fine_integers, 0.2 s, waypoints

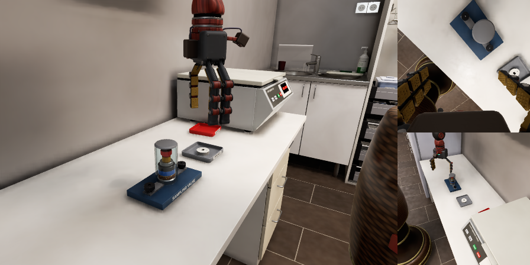R 394 -357 954, 0 0 -100, 0 -100 0, 132. Base. Camera 610 153 1112, -35 -87 -34, -93 36 2
39374,-35731,95361,-31400,-5,69,13198,0,0,0

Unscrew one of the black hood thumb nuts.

39371,-35754,95368,-31402,-4,20,13200,-276,-851,377
